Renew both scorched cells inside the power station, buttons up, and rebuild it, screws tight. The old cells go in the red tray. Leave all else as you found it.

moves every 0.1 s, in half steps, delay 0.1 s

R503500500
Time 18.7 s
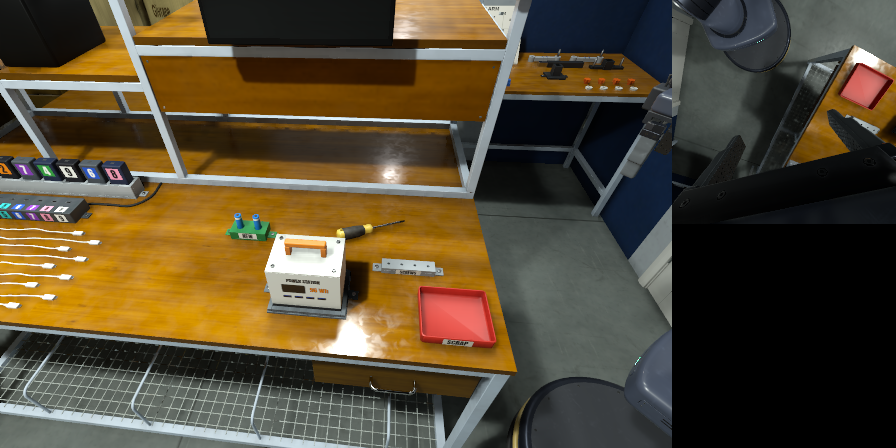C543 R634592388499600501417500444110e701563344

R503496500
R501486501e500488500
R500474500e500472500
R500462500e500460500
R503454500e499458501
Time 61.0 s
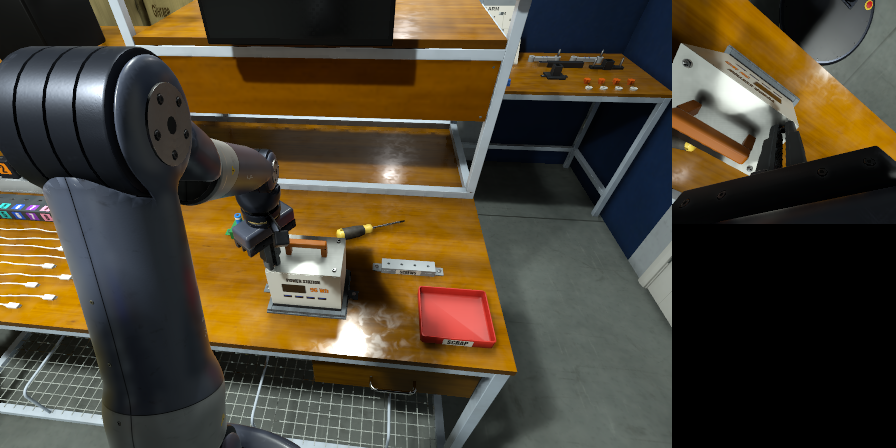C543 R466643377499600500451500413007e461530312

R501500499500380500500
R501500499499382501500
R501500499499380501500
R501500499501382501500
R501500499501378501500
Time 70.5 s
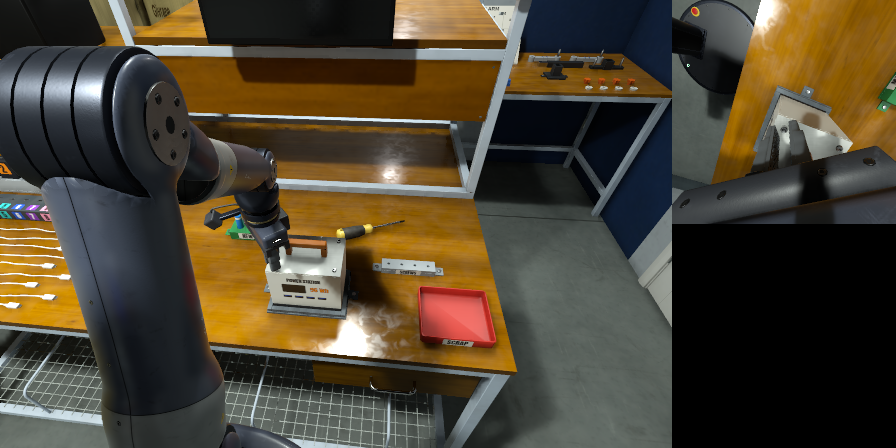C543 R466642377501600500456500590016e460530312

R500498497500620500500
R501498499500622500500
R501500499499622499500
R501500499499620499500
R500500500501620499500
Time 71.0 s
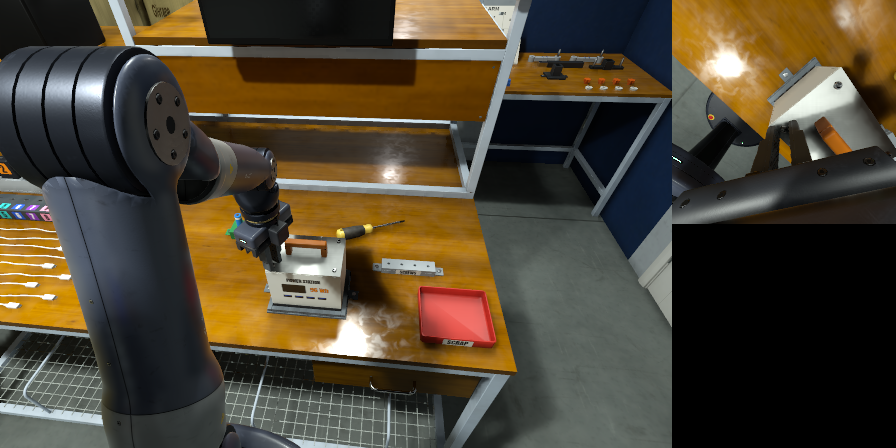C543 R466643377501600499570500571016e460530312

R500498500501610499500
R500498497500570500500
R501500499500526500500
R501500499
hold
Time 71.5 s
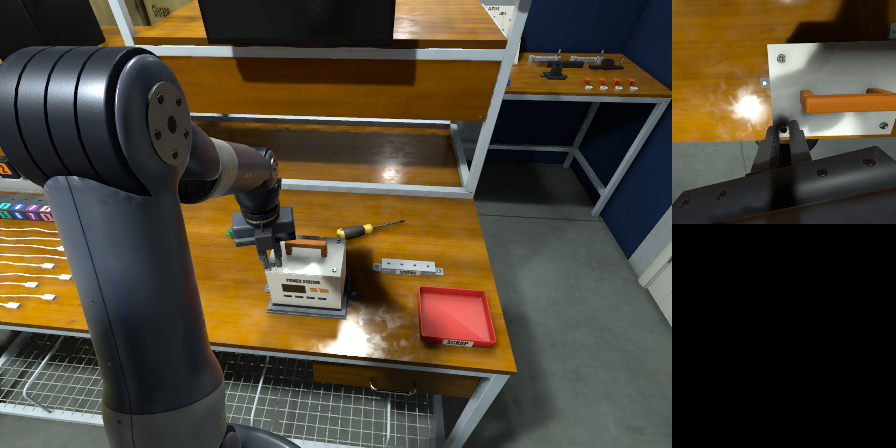C543 R466643377500600499599500514016e460530312

R501498499500500500484
hold
hold
hold
R501500499500490500500
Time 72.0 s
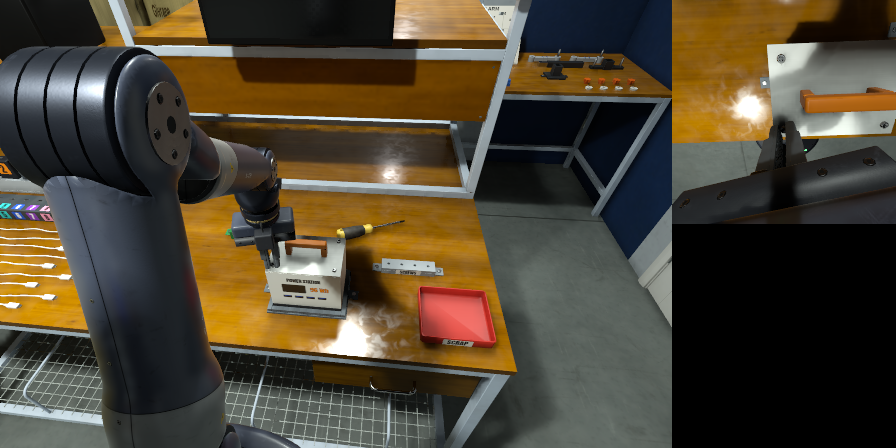C543 R466642377500600499599500514007e460530312

R501500499500450500500
R501500499500406500500
R501500499501384501500
R501500499501380501500
R501500499499382501500
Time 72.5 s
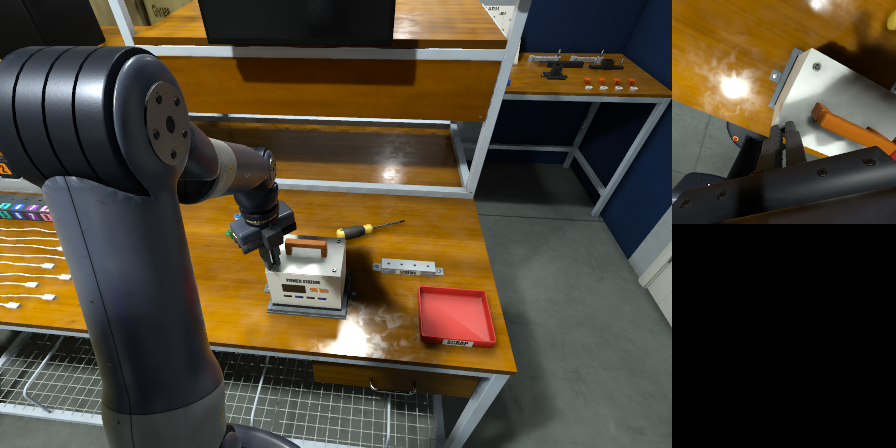C543 R466642377501600500574499567007e460530312

R501500499499380501500
R501500499500378500500
R501500499500380500500
R501500499499380501500
R501500499499378501500
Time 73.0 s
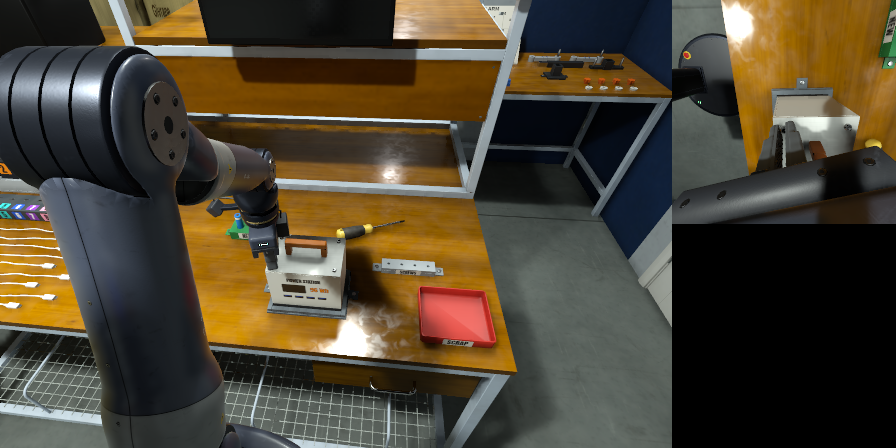C543 R466642377501600501473500596007e460529312

R501500499499378501500
R501500499501380501500
R501500499501382501500
R501500499500382500500
R501500499500380500500
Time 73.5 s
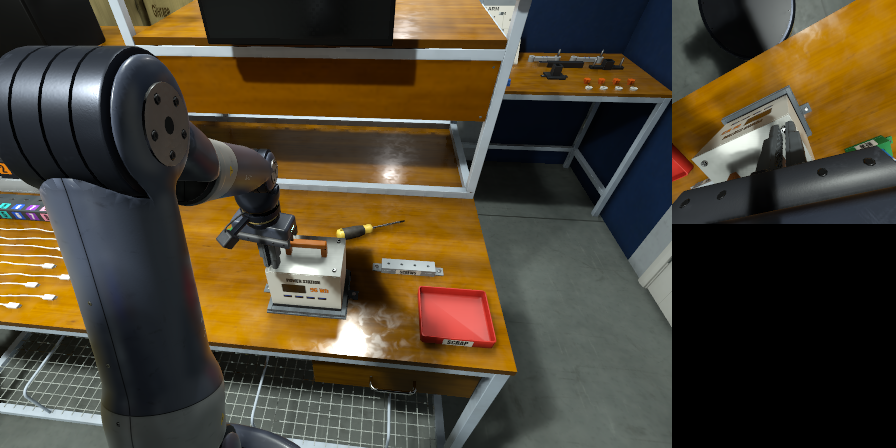C543 R466642377500600501400500507008e460529311

R501500499500378500500
R501500499500382500500
R501500499499382501500
R501500499499380501500
R501500499500380500500
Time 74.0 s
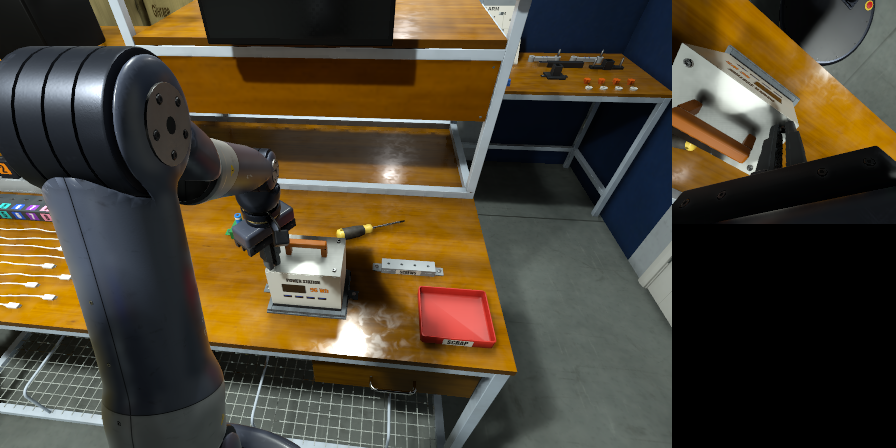C543 R466642377499600500450499413008e461530312

R501500499501378501500
R501500499501382501500
R501496499501382501500
R501494499500388500500
R501496499500430500500
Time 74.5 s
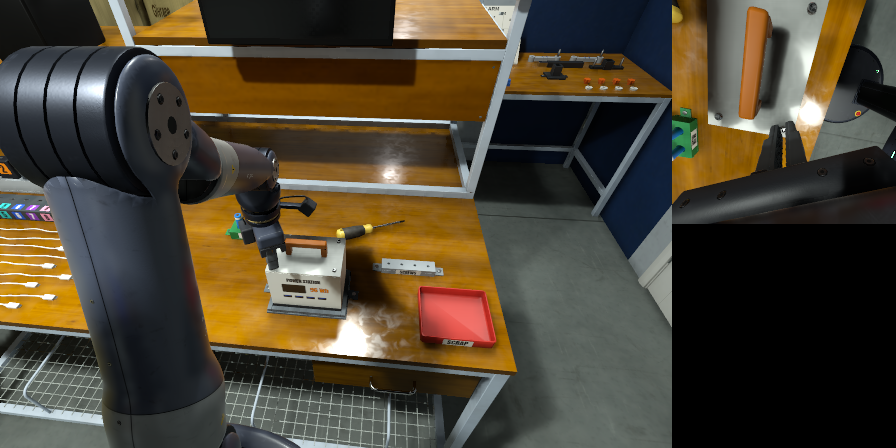C543 R466642377499600499557500418008e460530312

hold
hold
R500498500
R500496500
R501486499
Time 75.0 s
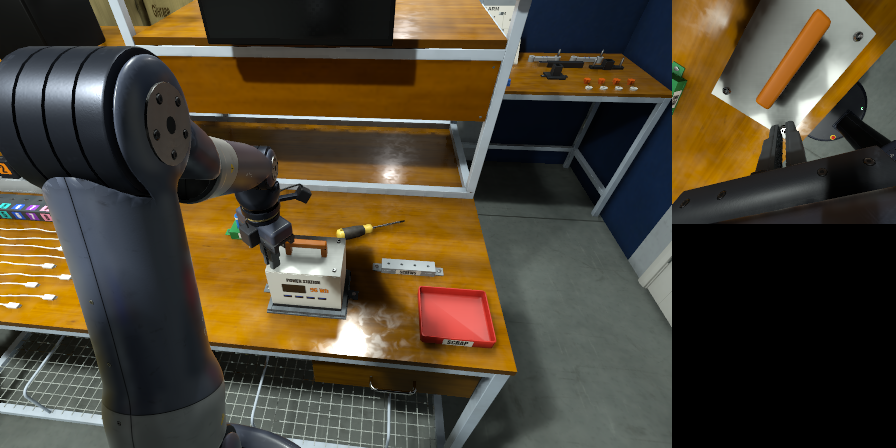C543 R466642377500600499572500431008e460530312

R501470499
R506450500
R511436502500504500500
R529444507500514500500
R547460514500522500500
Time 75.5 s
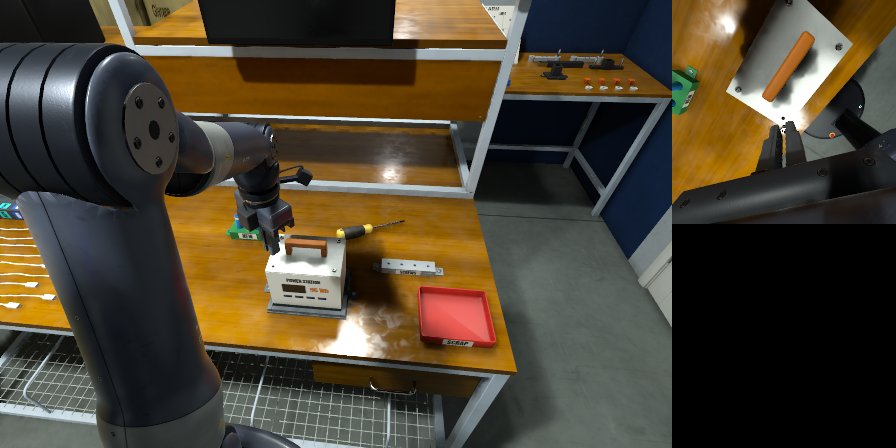C543 R467630378500600500570500429008e460527307

R572478522500530500500
R590490529500536500500
R599498534500540500500
R600502533499540499500
R596512531499538499500
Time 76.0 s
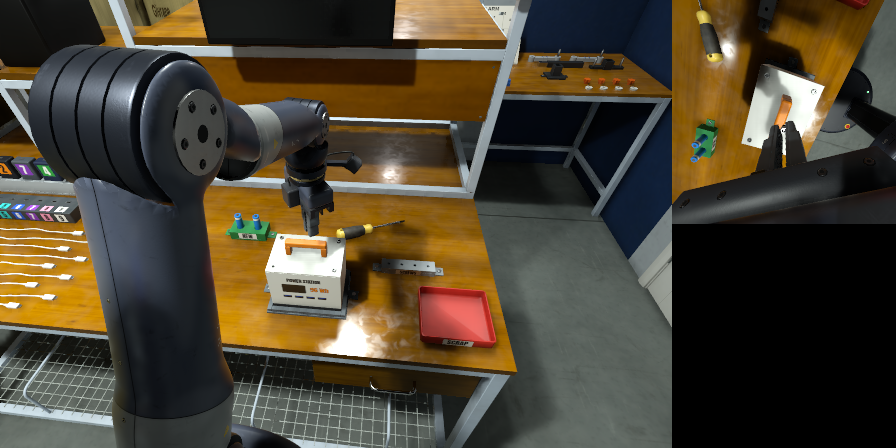C543 R489626385499600499545500411008e467530311

R595522530501538499500
R589538527501538499500
R583552525501538499500
R577560525501538499500
R577564525501538499500
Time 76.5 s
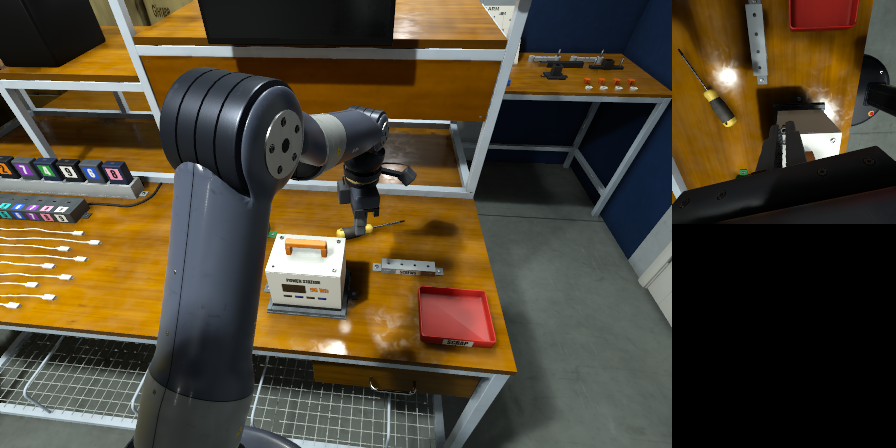C543 R513636393499600500510500401008e479538323

R576564524500532500500
R573564524500524500500
R572566522501514499500
R565564521
R544558514
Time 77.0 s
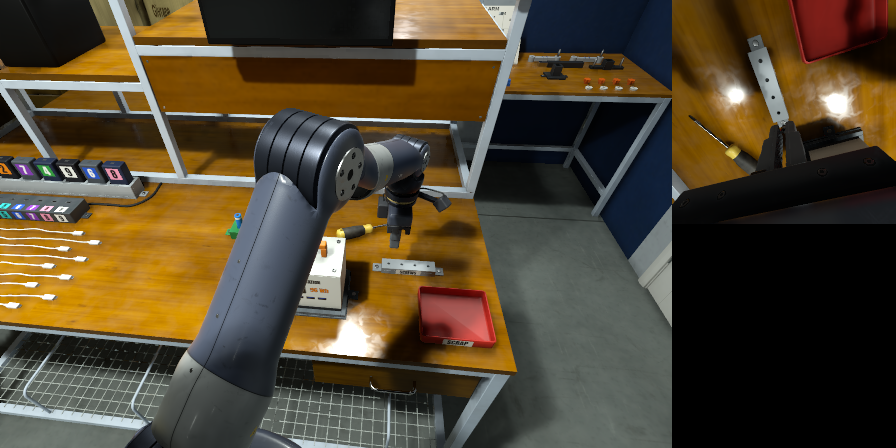C543 R534654400499600500488500401008e493554335

R523546505
R507522501
R501506499
hold
hold
hold
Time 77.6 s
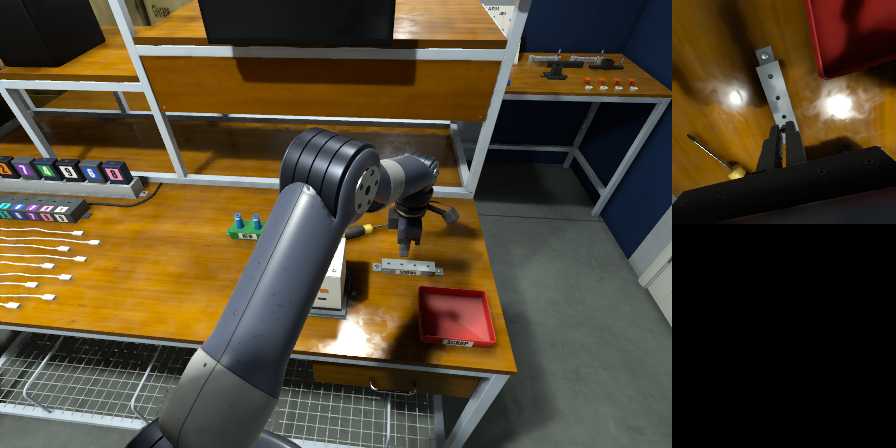C543 R538662401499600500488500401008e499562339

hold
hold
R497496497
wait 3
R501514499
R501528499
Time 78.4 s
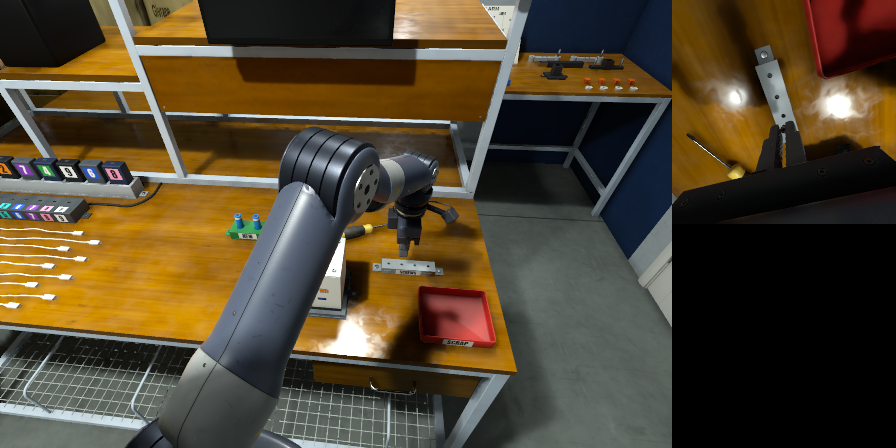C543 R538662401499600500488500401008e498561339

R500532497
R499528499
R499522499
R499516499
R500512497
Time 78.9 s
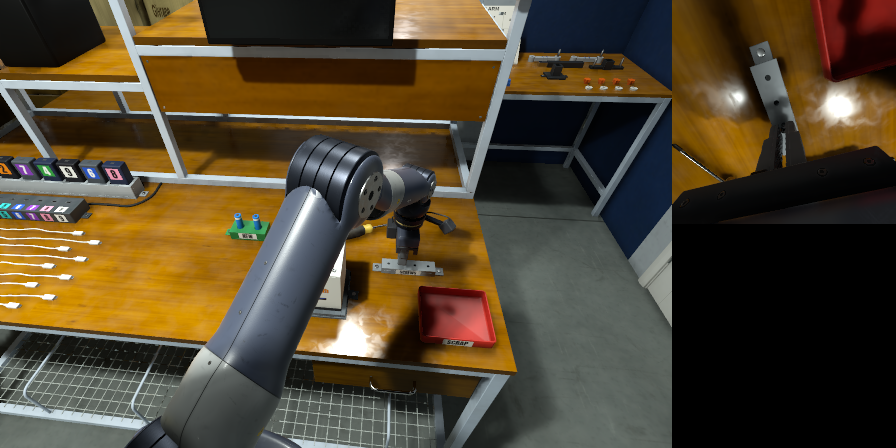C543 R538670401499600500488500401008e500565341

R500510497
hold
hold
R499500499500500500510
R499500499500500500508
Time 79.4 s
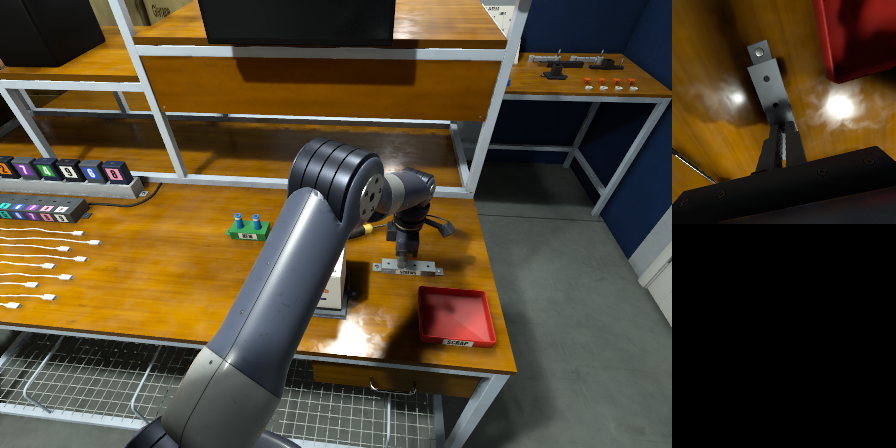C543 R538672401499600500488500401011e500566342

hold
hold
R500496497500502500500
R500482497500512500500
R497468497500526500500
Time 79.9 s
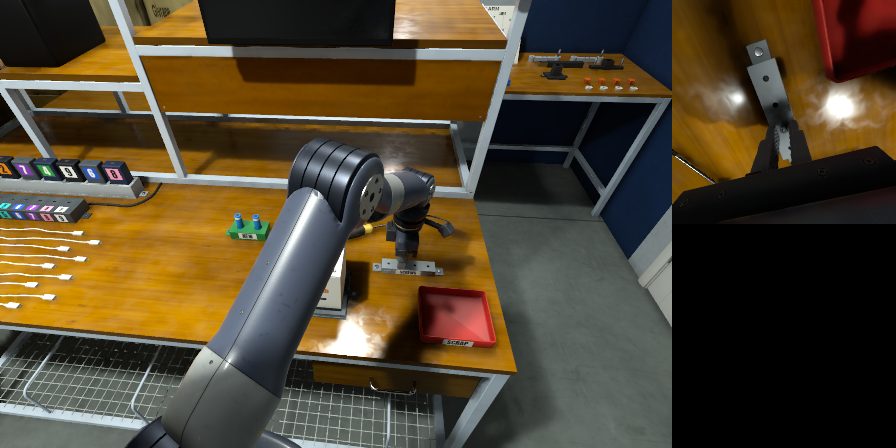C543 R538671401499600500484500401016e500566342

R491456492500562500500
R484454488499596499500
R475456483499614499500
R468462479500614500500
R465466473500614500500
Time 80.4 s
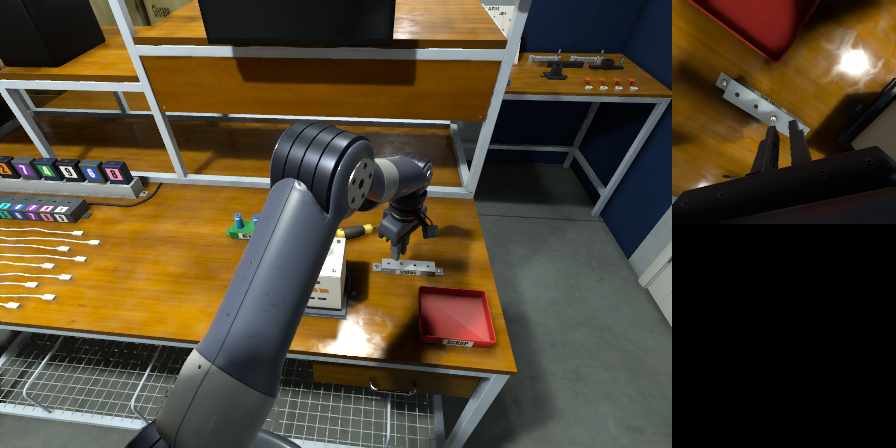C543 R533660398499600501416500446016e495556336

R465466473499616499500
R465466473499616499500
R465468476500614500500
R465468476500614500500
R466468475500614500500
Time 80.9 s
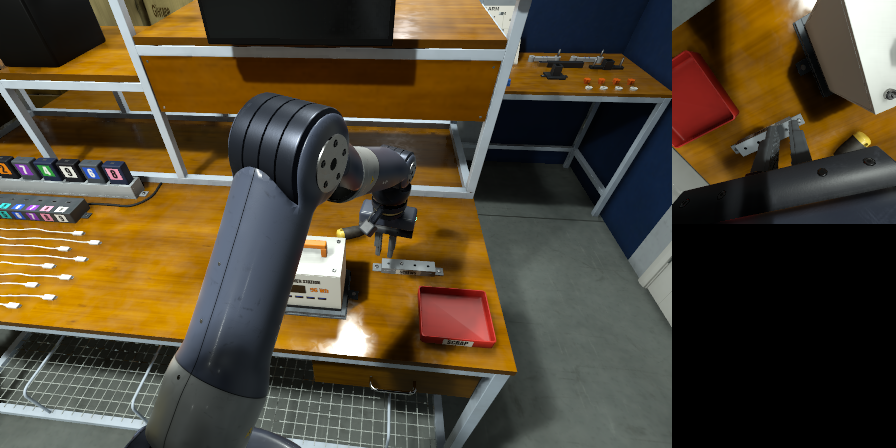C543 R525652392500600501408500538016e489547331

R465466473500618500500
R465466473500616500500
R464466475500616500500
R464468475500616500500
R463470472499618501500
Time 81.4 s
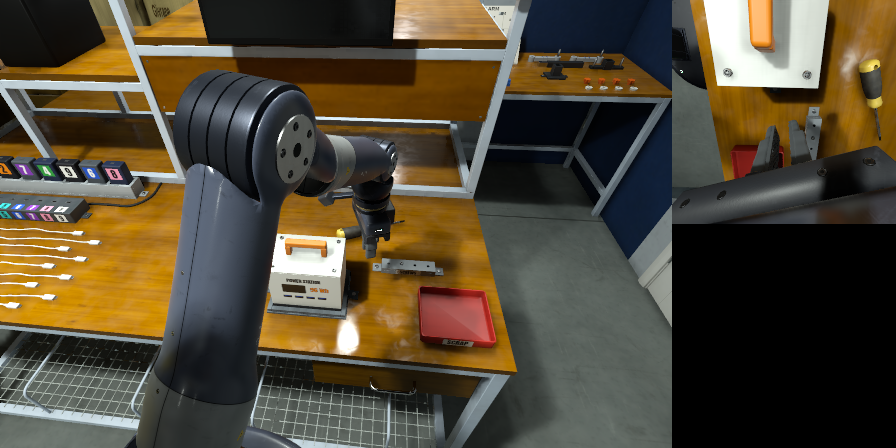C543 R515643385501600501491499600016e482539323

R463472472499616501500
R461474472499616499500
R461478472499614499500
R459482471500618500500
R459488471500614500500
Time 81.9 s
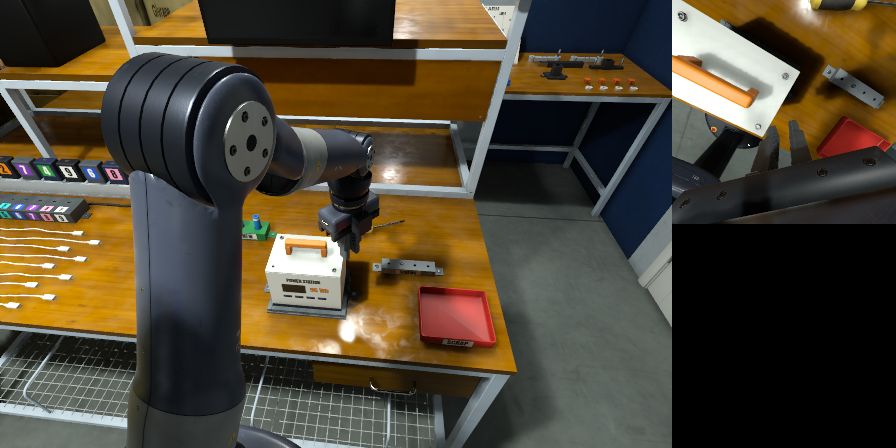C543 R503636377501600500590500545016e474531313

R465498473499602499500
R471508479499588499500
R484508488500554500500
hold
hold
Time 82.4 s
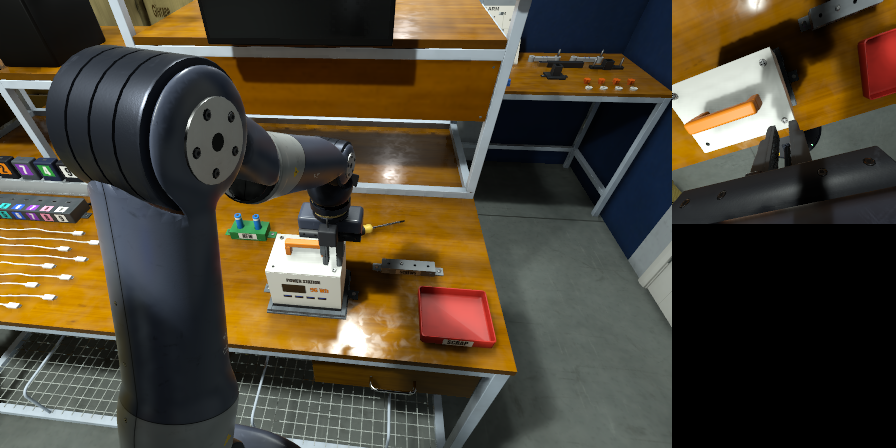C543 R497637373500600499599500483016e471530309

hold
hold
hold
R501500499
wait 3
R503518500
R503534500
R503534500
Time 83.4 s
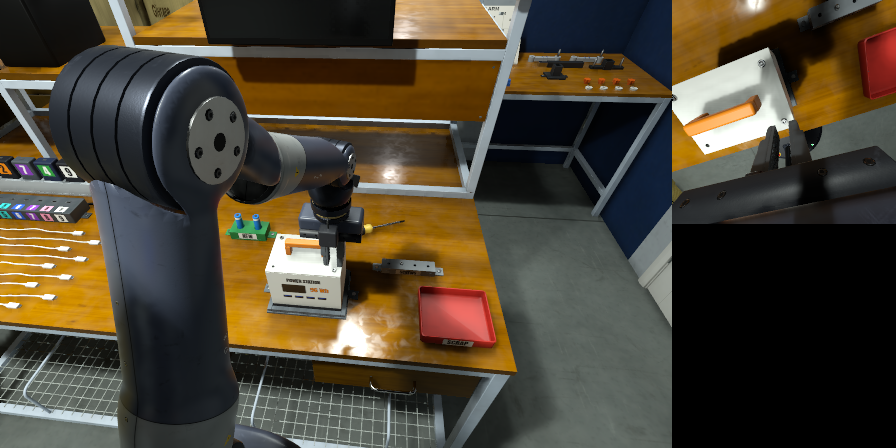C543 R498638373500600499599500484016e471530310

R501522499
R500512497
hold
hold
R499502499500502500484
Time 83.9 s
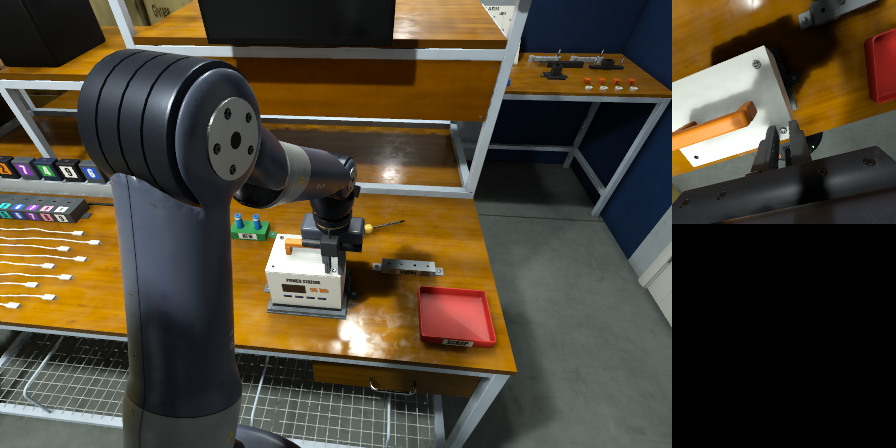C543 R498644373500600499599500484016e473531313

hold
hold
hold
hold
hold
R501502499500472500500
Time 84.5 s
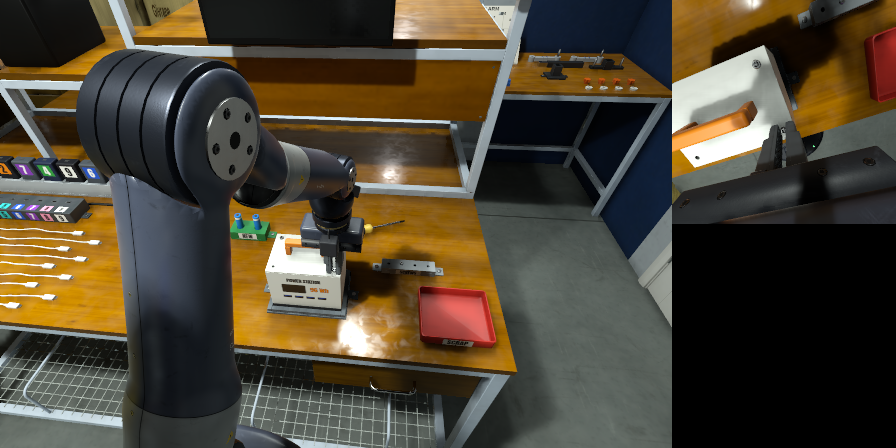C543 R498644373500600499599500483008e473531313

R501500499500424500500
R501498499500392500500
R501498499500380500500
R501498499500378500500
R501498499500382500500
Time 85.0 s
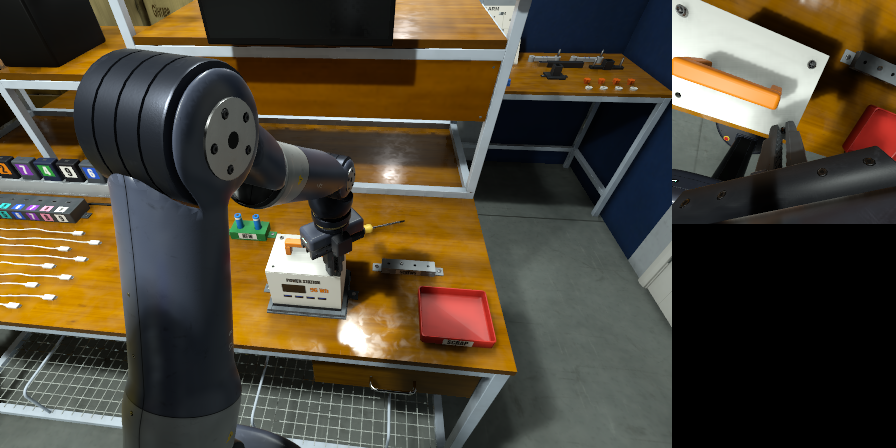C543 R498644373501600500573499568008e472531313

R501498499499378501500
R503498500499382501500
R503498500501378501500
R503498500501380501500
R503498500501378501500
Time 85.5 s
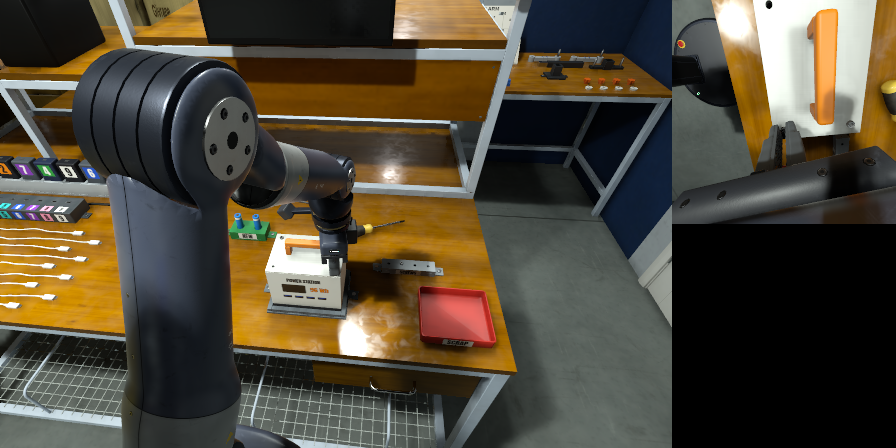C543 R498643373501600500470500595008e472531312

R501498499500380500500
R500498500500380500500
R500498500501382501500
R500498500501382501500
R500498500501380501500
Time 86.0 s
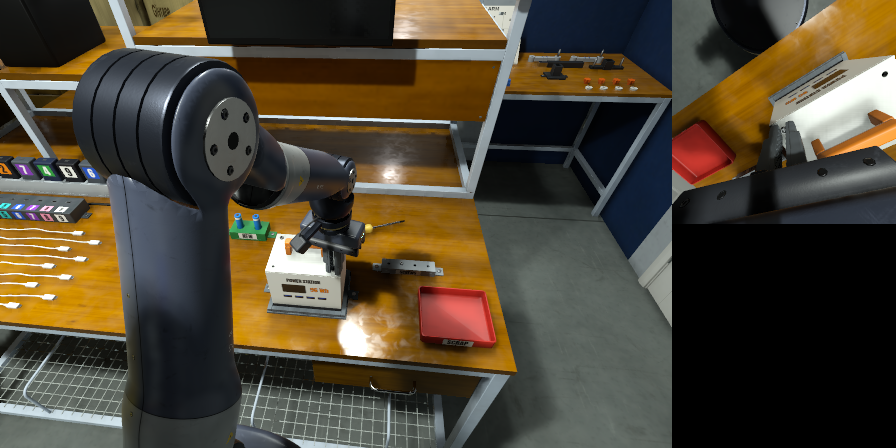C543 R498643373500600501403500525008e472531312

R500498500500380500500
R500498500501380501500
R500498500501380501500
R501498499501380501500
R501498499500378500500
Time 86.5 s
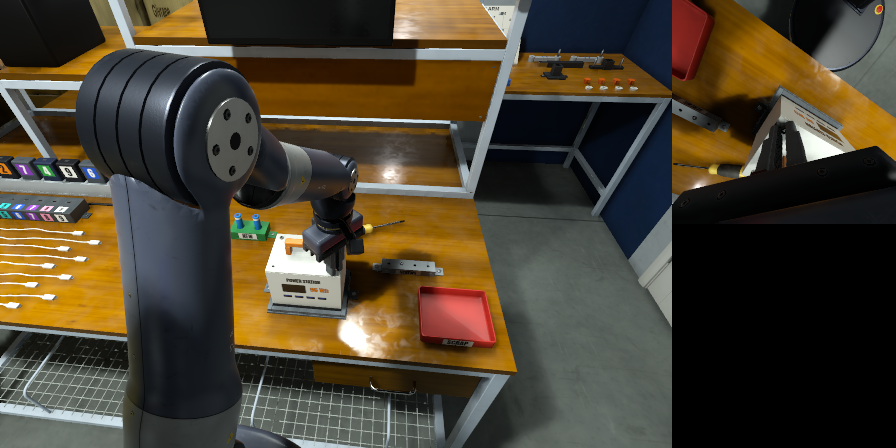C543 R498643373499600500444500417008e473531313

R501498499500380500500
R501498499501382501500
R501498499501380501500
R501498499501382501500
R501498499500380500500
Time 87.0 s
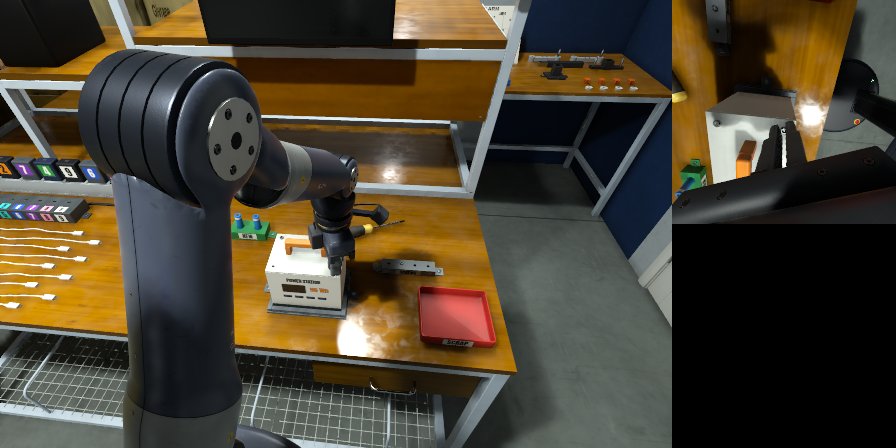C543 R498643373499600499540500408008e473531313

R501498499500408500500
R501498499500456500500
hold
hold
R501498499500550500510
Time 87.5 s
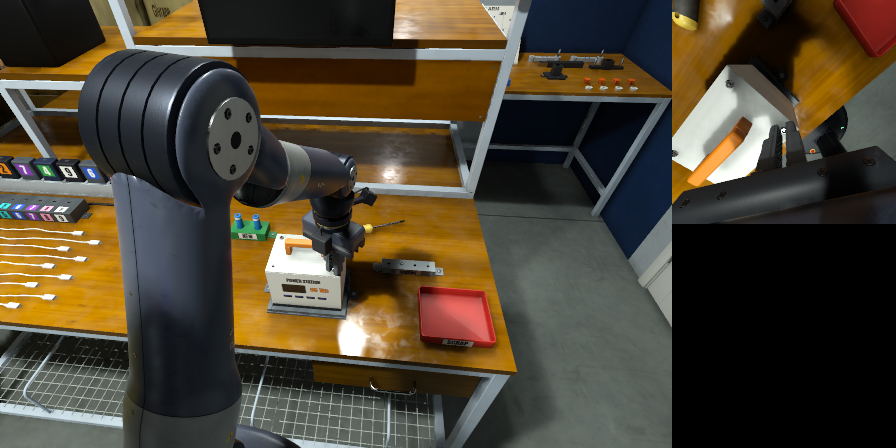C543 R498643373500600499581499442008e473531313

R501498499501600499507
R500498497501618499500
R499500499500618500500
R500500500499620499500
R500500500499620499500
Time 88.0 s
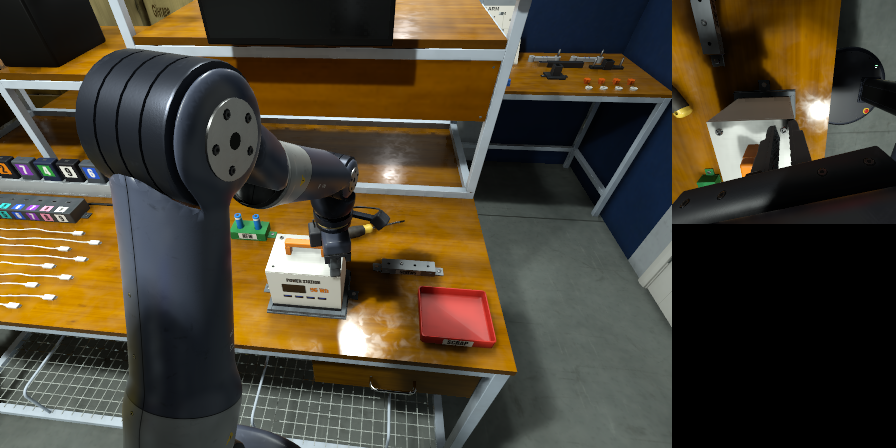C543 R498643373499600500492500400015e473531313

R499500499500620500500
R500500497500618500500
R501498499499620499500
R501498499499622499500
R500500500501622499500
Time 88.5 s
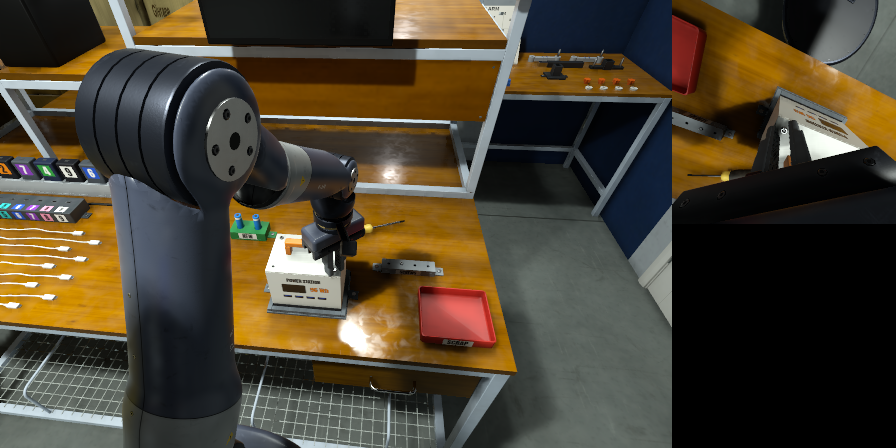C543 R498643373499600500411500454015e473531312

R501500499501620499500
R501498499500620500500
R501498499500620500500
R500500500500618500500
R499500499500622500500
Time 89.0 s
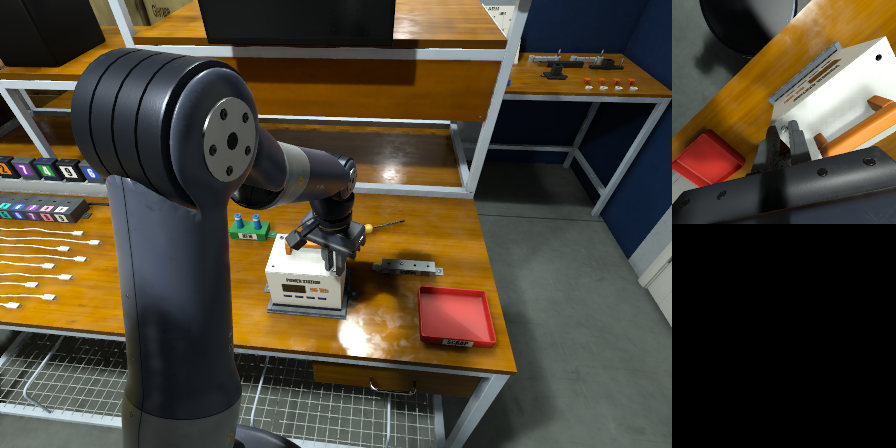C543 R498643374501600501427500569015e472531312

R500500497499620499500
R500498497499620499500
R500498500500618500500
R501500499500618500500
R501500499500620500500
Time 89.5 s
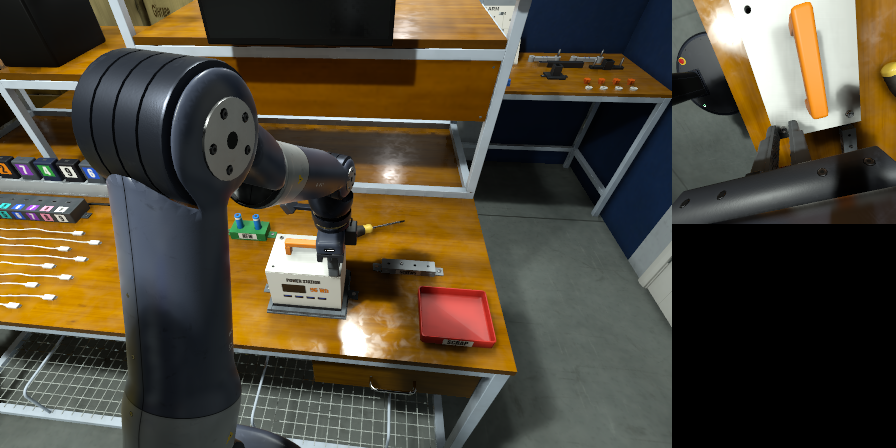C543 R498643374501600500519500598015e472531312

R500500497500620497500
R499498499500620497500
R500498500500618500500
R501498499500620500500
R500500497499610499500
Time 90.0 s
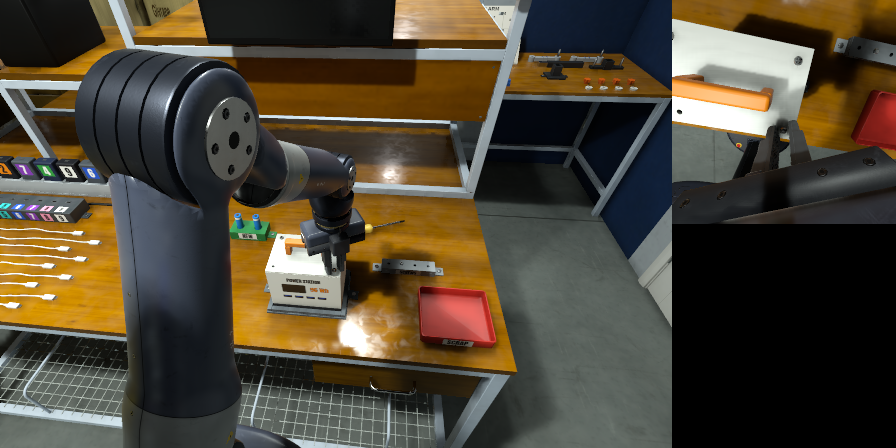C543 R498643373500600499597500526015e472531313

R499500499500570500500
R500500500501526499500
hold
hold
R500498497500498500485
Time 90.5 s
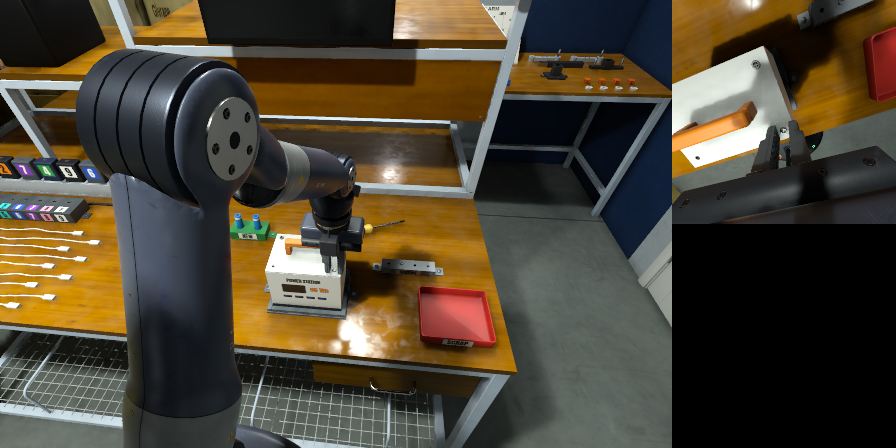C543 R498643373500600499598499483015e472531313

hold
hold
R501500499
R501500499500492500500
R501500499500450500500
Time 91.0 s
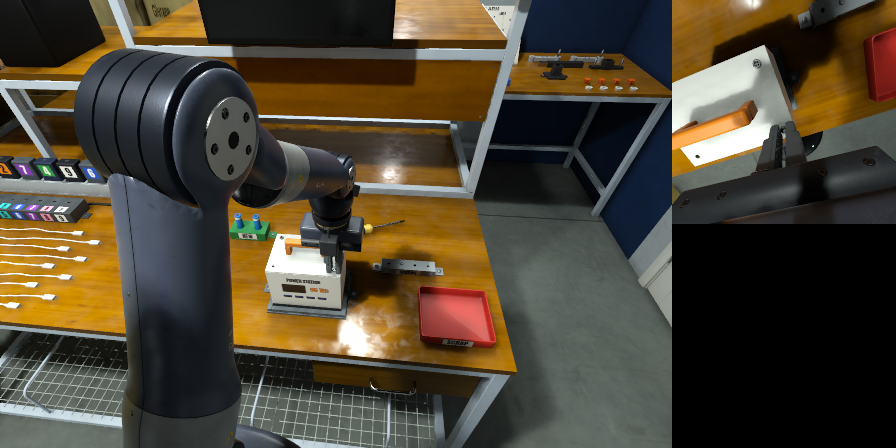C543 R498643373500600499599499486008e472531313

R501500499500406500500
R501500499499384501500
R501500499500382503500
R501500499501380501500
R501500499501382501500
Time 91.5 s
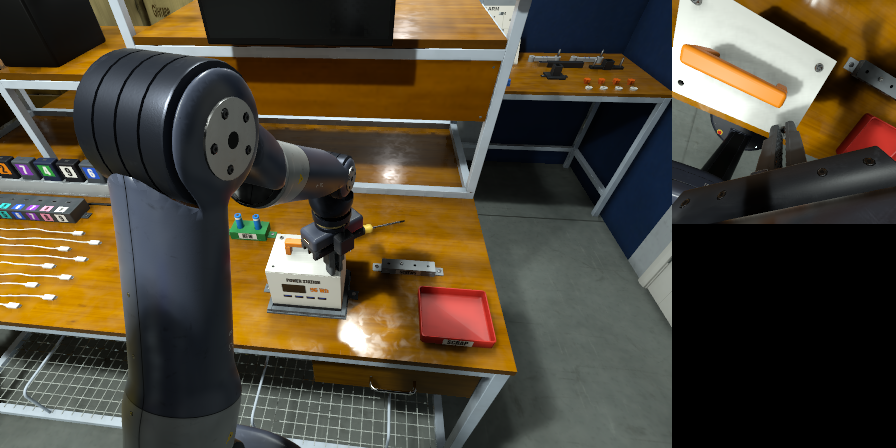C543 R498643373501600500565500576008e472531312

R501500499500380500500
R501500499500380500500
R501500499500382500500
R500500500500380500500
R500500500499380501500
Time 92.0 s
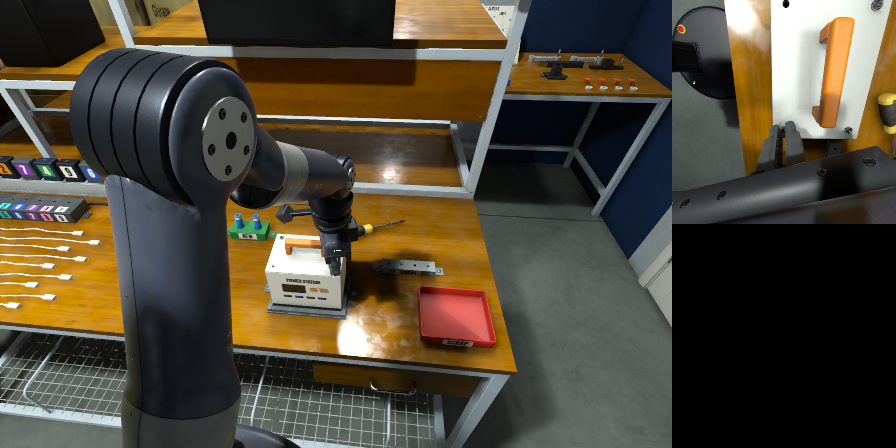C543 R498643373501600501460500592008e472531312

R501500499499380501500
R501500499501382501500
R501500499501380501500
R501500499500382500500
R501500499500380500500
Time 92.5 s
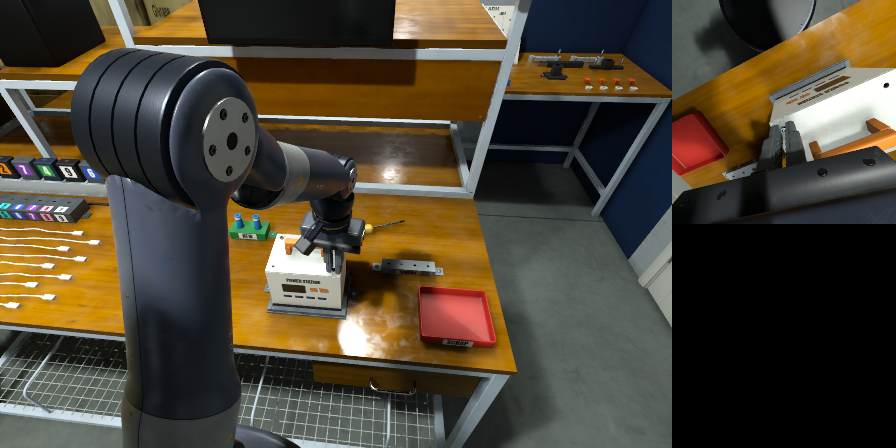C543 R498643374500600501400500503008e472531312

R501500499500382500500
R501500499500382500500
R501500499501380501500
R501500499501380501500
R501500499500380500500
